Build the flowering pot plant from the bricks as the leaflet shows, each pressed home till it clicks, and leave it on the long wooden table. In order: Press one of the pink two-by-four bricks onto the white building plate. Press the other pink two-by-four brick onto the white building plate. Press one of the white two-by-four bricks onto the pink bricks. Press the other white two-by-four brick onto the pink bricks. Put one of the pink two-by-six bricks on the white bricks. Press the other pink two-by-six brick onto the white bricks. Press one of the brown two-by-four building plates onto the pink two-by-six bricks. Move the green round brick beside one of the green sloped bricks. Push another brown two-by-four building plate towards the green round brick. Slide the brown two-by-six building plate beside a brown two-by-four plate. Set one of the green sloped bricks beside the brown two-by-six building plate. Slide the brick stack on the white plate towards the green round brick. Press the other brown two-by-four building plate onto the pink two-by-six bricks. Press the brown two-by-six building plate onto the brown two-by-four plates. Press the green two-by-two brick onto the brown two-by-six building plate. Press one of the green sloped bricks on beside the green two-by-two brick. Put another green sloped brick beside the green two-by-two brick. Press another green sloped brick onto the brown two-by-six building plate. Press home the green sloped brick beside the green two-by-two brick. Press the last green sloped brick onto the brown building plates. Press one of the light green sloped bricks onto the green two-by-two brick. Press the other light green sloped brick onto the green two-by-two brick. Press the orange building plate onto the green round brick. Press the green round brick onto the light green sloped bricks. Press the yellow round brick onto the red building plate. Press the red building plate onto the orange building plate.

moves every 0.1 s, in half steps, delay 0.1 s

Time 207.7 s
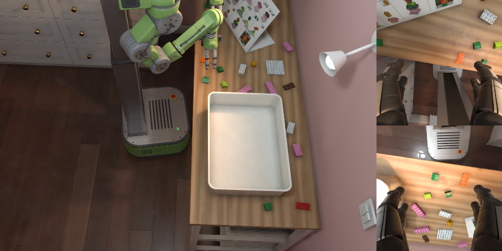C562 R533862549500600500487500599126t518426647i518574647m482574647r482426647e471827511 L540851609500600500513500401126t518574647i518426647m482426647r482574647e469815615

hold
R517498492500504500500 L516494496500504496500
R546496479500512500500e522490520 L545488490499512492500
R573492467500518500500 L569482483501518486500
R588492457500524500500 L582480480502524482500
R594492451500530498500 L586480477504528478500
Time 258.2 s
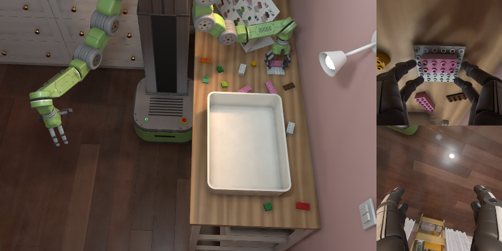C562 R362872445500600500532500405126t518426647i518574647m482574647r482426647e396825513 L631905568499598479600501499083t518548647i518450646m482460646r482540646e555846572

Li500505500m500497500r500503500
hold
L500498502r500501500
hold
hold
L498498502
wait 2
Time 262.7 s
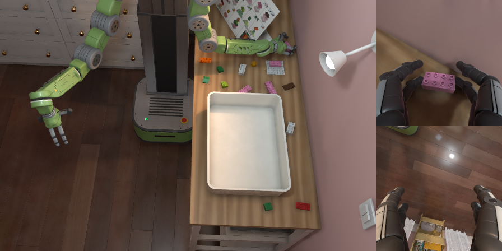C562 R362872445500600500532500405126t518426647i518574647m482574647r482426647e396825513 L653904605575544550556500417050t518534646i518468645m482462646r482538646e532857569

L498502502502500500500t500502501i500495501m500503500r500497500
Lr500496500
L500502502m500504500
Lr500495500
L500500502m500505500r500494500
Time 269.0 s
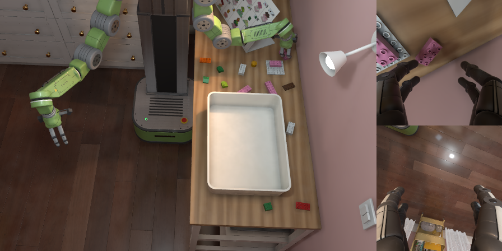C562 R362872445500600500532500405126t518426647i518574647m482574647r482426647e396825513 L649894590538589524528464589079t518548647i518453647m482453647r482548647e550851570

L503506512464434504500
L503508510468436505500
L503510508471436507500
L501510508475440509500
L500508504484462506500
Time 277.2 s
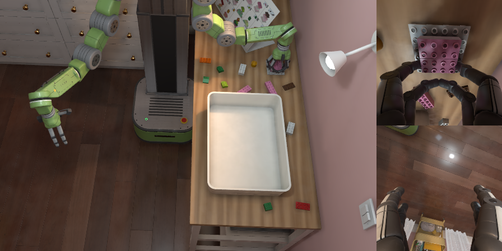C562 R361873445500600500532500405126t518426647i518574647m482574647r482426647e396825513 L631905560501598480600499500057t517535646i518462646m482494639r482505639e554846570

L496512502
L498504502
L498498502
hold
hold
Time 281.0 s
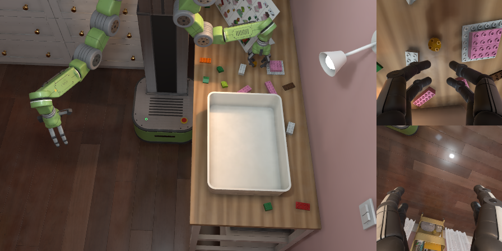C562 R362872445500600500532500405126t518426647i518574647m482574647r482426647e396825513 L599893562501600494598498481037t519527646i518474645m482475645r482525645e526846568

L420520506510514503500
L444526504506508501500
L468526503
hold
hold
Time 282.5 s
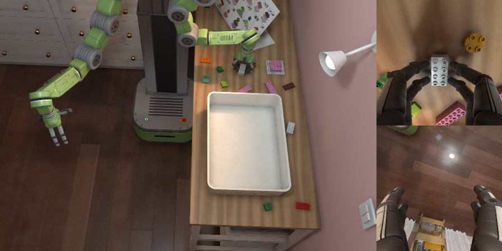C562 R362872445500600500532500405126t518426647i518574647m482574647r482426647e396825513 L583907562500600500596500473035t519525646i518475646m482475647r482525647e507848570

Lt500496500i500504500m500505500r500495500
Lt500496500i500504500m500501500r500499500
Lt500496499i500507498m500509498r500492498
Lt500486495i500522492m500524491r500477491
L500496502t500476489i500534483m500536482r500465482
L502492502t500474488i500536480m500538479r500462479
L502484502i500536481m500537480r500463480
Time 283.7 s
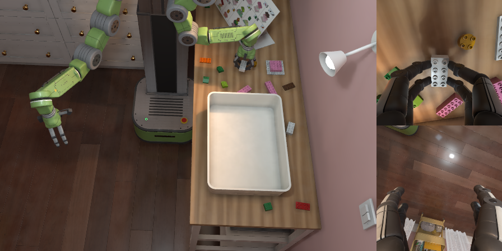C562 R362872445500600500532500405126t518426647i518574647m482574647r482426647e396825513 L583898563500600500596500473025t519521646i518480646m482480646r482521646e508846570

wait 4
L502500502
hold
hold
hold
L529484513500496500500
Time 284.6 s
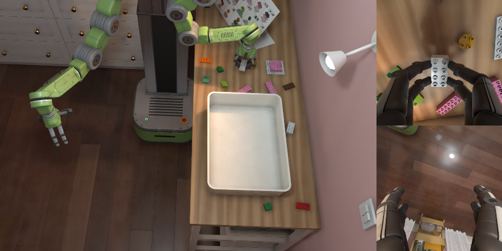C562 R362872445500600500532500405126t518426647i518574647m482574647r482426647e396825513 L583897563500600500596500473025t519521646i518480646m482480646r482521646e508846569

L560468522500492500500
L593466521500486500500
L612474515500482500500
L624482512500478500500
L624486510502478500500
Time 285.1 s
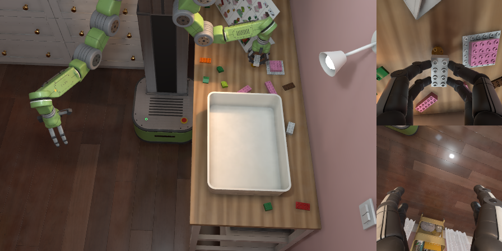C562 R362872445500600500532500405126t518426647i518574647m482574647r482426647e396825513 L604891566499600500599501484025t519521646i518480646m482480646r482521646e527845568

L621494508502480500500
L613500507500482498500
L587512505500488496500
L555520503500494496500
L524516502
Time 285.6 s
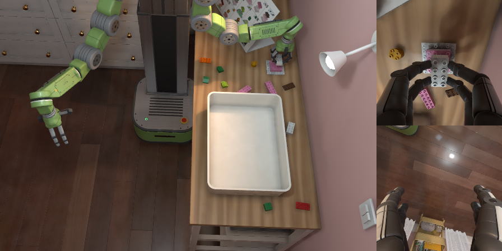C562 R362872445500600500532500405126t518426647i518574647m482574647r482426647e396825513 L634892568498600500600502500025t519521646i518480646m482480646r482521646e559841568

L506506501
hold
hold
hold
hold
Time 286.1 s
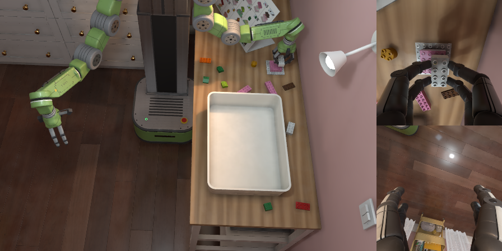C562 R362872445500600500532500405126t518426647i518574647m482574647r482426647e396825513 L635893568500600500600500500025t519521646i518480646m482480646r482521646e559842568

L498500502
hold
L498500502
hold
L498500502
hold
L498506502
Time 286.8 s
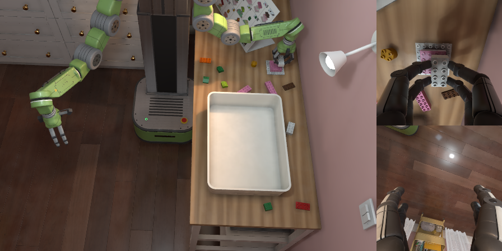C562 R362872445500600500532500405126t518426647i518574647m482574647r482426647e396825513 L634893568500600500600500500025t519521646i518480646m482480646r482521646e559842568

L498516502
L498522504
L500522504
L500516502
L500510502
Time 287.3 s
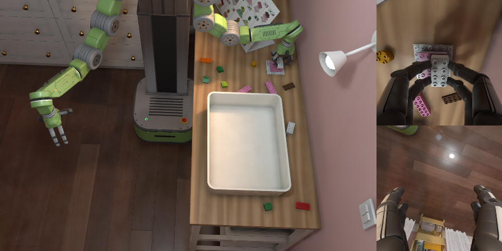C562 R362872445500600500532500405126t518426647i518574647m482574647r482426647e396825513 L634898568500600500600500500025t519521646i518480646m482480646r482521646e558843568

hold
hold
hold
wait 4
L500498500500498500500
L500500500
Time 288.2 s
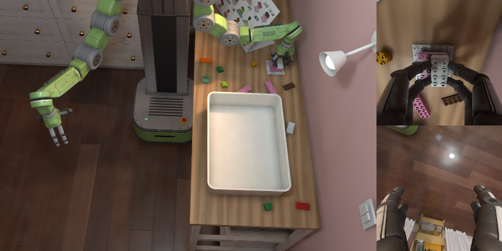C562 R362872445500600500532500405126t518426647i518574647m482574647r482426647e396825513 L634899568500600500600500500025t519521646i518480646m482480646r482521646e558844568

L498502500
L498504500
hold
L500504502
L500508502
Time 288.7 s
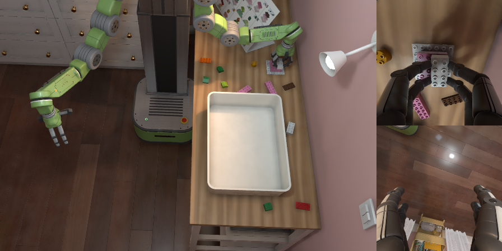C562 R362872445500600500532500405126t518426647i518574647m482574647r482426647e396825513 L634900568500600501600500501025t519521646i518480646m482480646r482521646e558844568

L498512502
L498518502
L498522502
L498528502
L498534502
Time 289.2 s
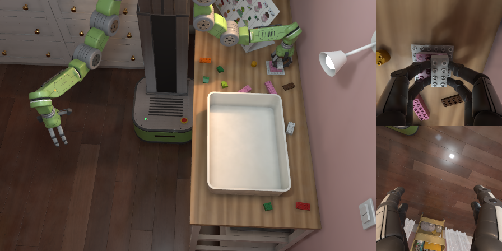C562 R361873445500600500532500405126t518426647i518574647m482574647r482426647e396825513 L634900568501600500600499501025t519520645i518480646m482479646r482520646e558844568

L498532502
hold
L498522502
L498514502
L498508502
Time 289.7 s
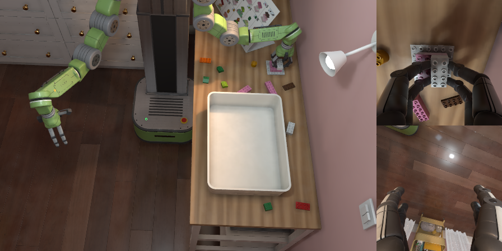C562 R361873445500600500532500405126t518426647i518574647m482574647r482426647e396825513 L635901568501600500600499501025t519520645i518480646m482479646r482520645e558844568

L498502502
L498500502
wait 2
Lt500481492i500528487m500529487r500472487
Lt500493498i500510497m500510497r500490497
Lt500501500i500499500m500499500r500500501
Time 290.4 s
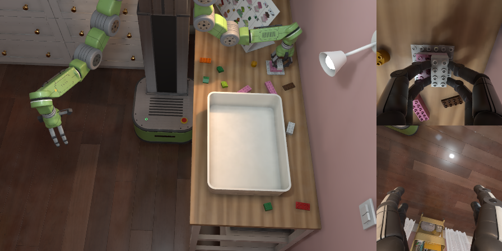C562 R362872445500600500532500405126t518426647i518574647m482574647r482426647e396825513 L634901568500600501600500501027t519522646i518479646m482479646r482521646e558844568

Lt500501500i500499500m500499500r500501500
Lt500501500i500499500m500499500r500501500
Lt500502500i500499500m500499500r500501500
Lt500504500i500497500m500497500r500503500
Li500497500m500496500
Lt500501500m500496500
Lm500496500
hold
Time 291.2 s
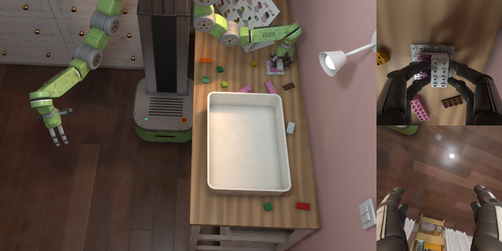C562 R362872445500600500532500405126t518426647i518574647m482574647r482426647e396825513 L634901568500600500600500501036t519527646i518475646m482475646r482526646e558844568

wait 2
L498498502
L498492500t500502500i500497500m500496501r500503500
L500470500t500509500i500491500m500492500r500509500
L499448492500498500500t500514500i500485500m500487500r500515500
L500446464500484500500t500518500i500482500m500484500r500518500
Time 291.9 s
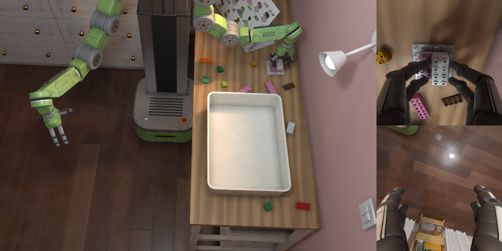C562 R362872445500600500532500405126t518426647i518574647m482574647r482426647e396825513 L634898568500600501600500501042t519529646i518471646m482469646r482529646e558844568

L499460434500468500500i500486500r500514500
L498478420498456500500t500507501
L498494418498452500500m500497500
L500512422498456500500
L499524432498462500500
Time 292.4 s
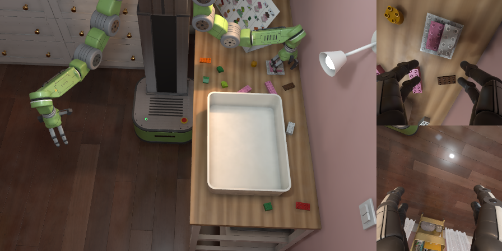C562 R362872445500600500532500405126t518426647i518574647m482574647r482426647e396825513 L634890551500600500595500530078t519547647i518453646m482454647r482547647e559842563

L499532454498474500500
L498536476498484500500
L497524492
hold
L500498502
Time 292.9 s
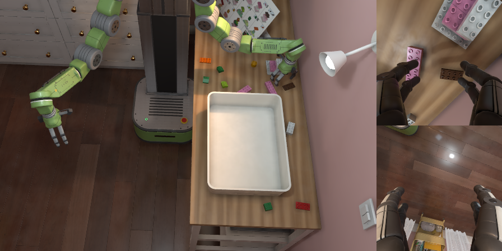C562 R362872445500600500532500405126t518426647i518574647m482574647r482426647e396825513 L634898540500600500586500550078t519547647i518453646m482453647r482547646e560844559

hold
B501500500
B508501500
B518502500
B526502500
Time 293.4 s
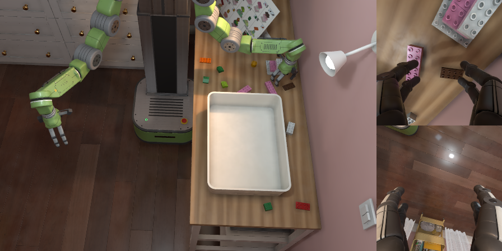C562 R362872444500600499532499405126t518426647i518574647m482574647r482426647e396825512 L634897538500600499587501550078t519547647i518453646m482453647r482547646e560844558

L499502492502500500500 B525502500
B515501500
L498498504
hold
hold
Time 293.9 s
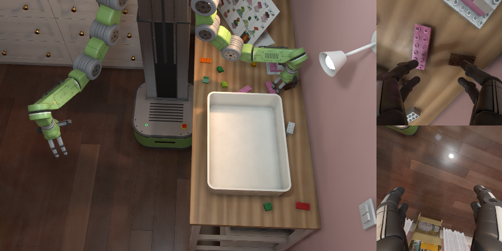C562 R363873433500600500533500405126t518426647i518574647m482574647r482426647e396825503 L634898528500600501587500550078t519547647i518453646m482453647r482547646e560844548

hold
hold
hold
hold
hold
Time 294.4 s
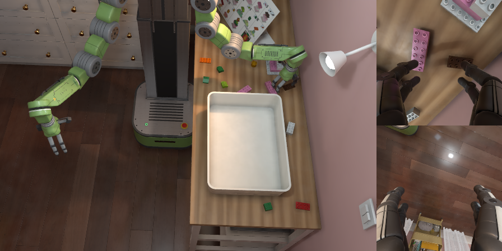C562 R362872435500600500532500405126t518426647i518574647m482574647r482426647e396825503 L634898529500600500587500550078t519547647i518453646m482453647r482547646e561844549

hold
L506472499500520498500
L513452489500540496500
L527458471499556494500
L538478456499566494500
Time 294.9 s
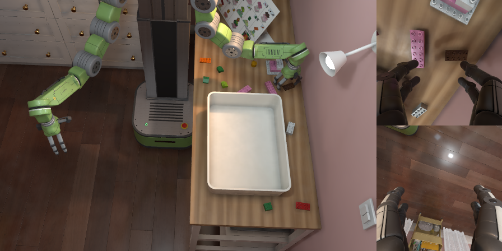C562 R362872435500600500532500405126t518426647i518574647m482574647r482426647e396825503 L637891527502600499596498527078t519547647i518453646m482453647r482547646e563841547

L535488444499572494500
L522496440501572494500
L510498439501574492500
L504498439501574490500
L502498440503574490500
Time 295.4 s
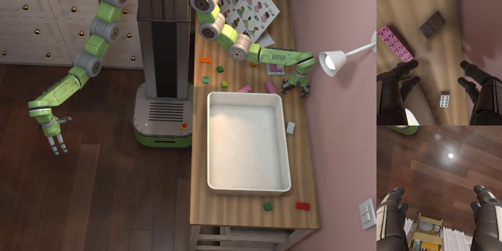C562 R363872435500600500532500405126t518426647i518574647m482574647r482426647e396825503 L643890512507600498594493466078t519547647i518453646m482453647r482547646e568838542

L500498440505574491500
L498498440505576491500
L498498440505574489500
R500498502 L498498440505574489500
L496500438505574489500
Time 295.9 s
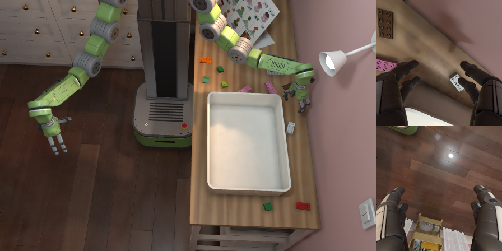C562 R362872435500600500532500405126t518426647i518574647m482574647r482426647e396825503 L644890495513599496549490413078t519547647i518453646m482453647r482547646e568835535

L498502436507572489500
L496506434509570489500
L497510432509566491500
L498518436507560491500
L497528450505544493500
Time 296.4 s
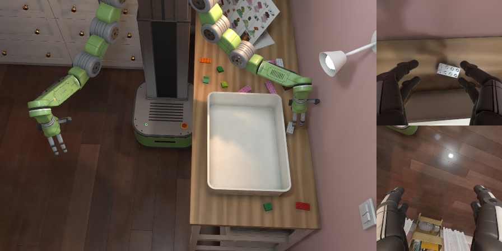C562 R362872435500600500532500405126t518426647i518574647m482574647r482426647e396825503 L643892477518598494486497401078t519547647i518453646m482453647r482547646e569832527

L497532470503528494500
L497520486
L498506498
L498498502498500500500
hold
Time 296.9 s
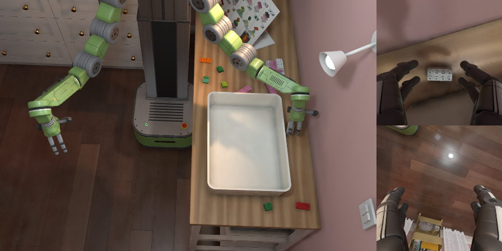C562 R363872435500600500532500405126t518426647i518574647m482574647r482426647e396825503 L643897470520598493468500405078t519547647i518453646m482453647r482547646e570831522

hold
L500518500
L500536498t500497499i500503500m500503500r500497500
L500538500t500492499i500509500m500508500r500491500
L500528500t500488500i500512500m500512500r500488500
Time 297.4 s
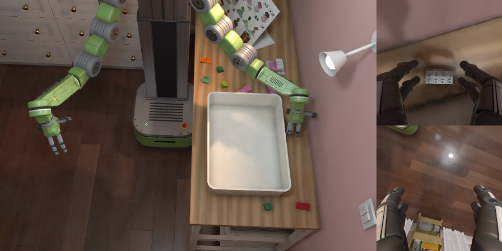C562 R362872435500600500532500405126t518426647i518574647m482574647r482426647e396825503 L643902470519598493468500405075t519545646i518454646m482454647r482546646e570831522

L498516502t500496500i500507500m500506500r500494500
L498508502t500487498i500519497m500519497r500481497
L498504502t500479495i500531492m500532492r500468492
Lt500476493i500534489m500538488r500462488
Lt500508502i500488503m500503500r500497500
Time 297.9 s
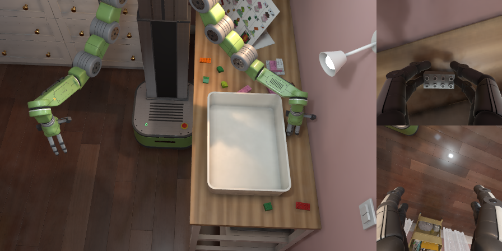C562 R362872435500600500532500405126t518426647i518574647m482574647r482426647e396825503 L643906470520598493468500405023t519522643i518483642m482463646r482537646e571831521

hold
Lm500504500
Lt500505501r500495500
Li500497500m500506500r500494500
L498498502m500507500
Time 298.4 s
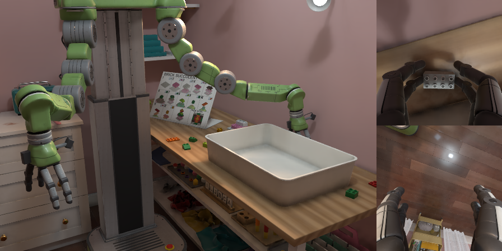C518 R403617465500600500576500435126t518426647i518574647m482574647r482426647e397570541 L627650637520598504520500402053t519535647i518466647m482462647r482538647e539576645

L497494501m500508500r500493500
L497488501r500492500
L499478502m500509500r500491500
L499468502m500509499
L499460502m500510499r500490499
L497460501
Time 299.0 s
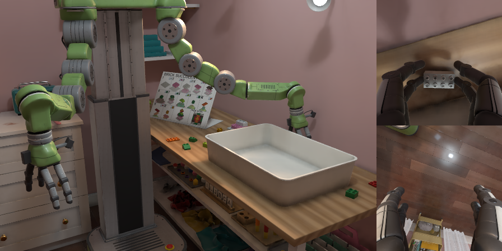C518 R403617465500600500576500435126t518426647i518574647m482574647r482426647e397570541 L627647637521598504520500402053t519535647i518466647m482462647r482538647e538576645

L497474501m500511498r500489498
Lr500488498
Lm500512498r500488498
Lr500487498
Lm500513498
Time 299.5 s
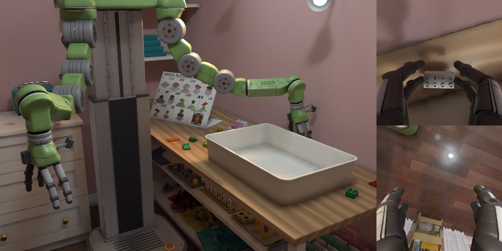C518 R403617465500600500576500435126t518426647i518574647m482574647r482426647e397570541 L627641637521598504520500402053t519535647i518466647m482463647r482537647e538575645

L496496505500498500500r500486497
L483496523497482501500m500514497
L468496545492466503500m500515497r500485497
L459496560488452503500
L458492567487444505500m500516497r500484497
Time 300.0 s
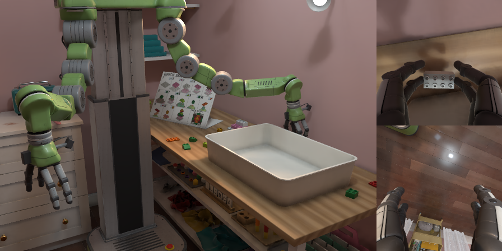C518 R403617465500600500576500435126t518426647i518574647m482574647r482426647e397570541 L623641643519598503536496407053t519535647i518466646m482463647r482537647e535577647

L458494567488438508500
L458496562488436508500m500517497
L460496559488434508500r500483497
L463494558490432508500
L463494556490432508500m500518496r500482496
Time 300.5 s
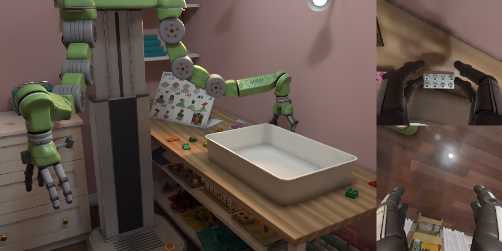C518 R403617465500600500576500435126t518426647i518574647m482574647r482426647e397570541 L612640660512599500582490444053t519535647i518466646m482463647r482537647e528582655

L463496556491432509500
L463496556491432509500m500519496r500481496
L464494554493432510500
L463496551495430511500m500520496r500480496
L464494550496430509500
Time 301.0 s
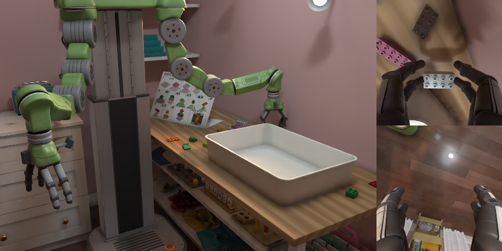C518 R403617465500600500576500435126t518426647i518574647m482574647r482426647e397569541 L602639675504600498599496512053t519535647i518466646m482463647r482537647e524584662

L462494549496430509500m500521496r500479496
L459494547497430512500
L455492545497432512500m500522495
L453490540499432513500r500478495
L450488528500432513500m500523495
